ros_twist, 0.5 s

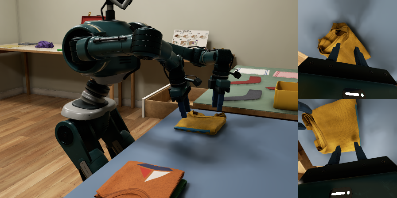R 371 2 874, 19 22 -96, 2 -98 -22, 42. L 474 104 884, -5 -2 -100, 56 -83 -1, 44. Base. Camera 748 -1248 1262, -38 89 -25, 92 40 1

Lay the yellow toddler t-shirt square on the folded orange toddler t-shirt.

right_twist: {linear: {x: -0.003, y: -0.032, z: -0.020}, angular: {x: 0.03, y: 0.01, z: 0.00}}
right_gripper: {position: 0.042}
left_twist: {linear: {x: -0.021, y: 0.003, z: -0.002}, angular: {x: -0.05, y: -0.01, z: 0.59}}
left_gripper: {position: 0.084}
cmd_vel: {linear: {x: 0.000, y: 0.000}, angular: {z: 0.000}}
